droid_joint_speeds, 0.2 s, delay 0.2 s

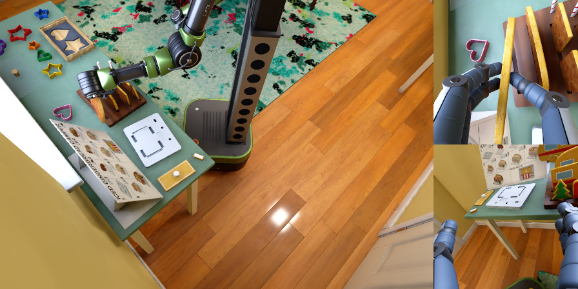R joints -9 -19 73 85 -101 -14, 240 47 926, 27 94 -22, 89 -33 -32, 126, tips 0 -75 146, 12 74 147, -12 74 147. L joints 22 12 74 31 -105 -3, 562 291 936, 54 -33 -78, -79 -52 -33, 5, tips 0 11 145, 12 -11 147, -12 -11 147. Torso joints 803. Base. Camera 109 1047 1927, -5 -48 -88, -100 -1 7

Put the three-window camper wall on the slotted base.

[0.00, 0.00, 0.00, 0.00, 0.00, 0.00, 0.00, 0.000, 0.000, 0.000, 0.000, 0.000, 0.000, 0.000, 0.000, 0.000, 0.21, -0.22, 0.48, -0.72, 0.00, -1.19, 1.00, 0.000, 0.008, -0.002, 0.000, 0.000, 0.000, 0.000, 0.004, -0.005, 0.000, 0.000, 0.000, 0.00]
